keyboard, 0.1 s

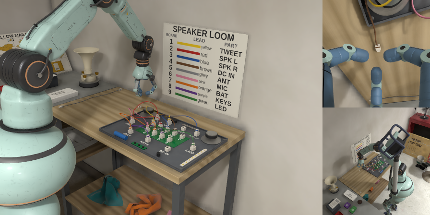R -79 526 1393, -1 100 6, -100 -1 -3, 26, tips 0 -21 132, 18 10 133, -18 11 132. Base. Camera 603, 1 39 92, 100 -2 0

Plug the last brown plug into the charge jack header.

> a3 f13 w5 q5
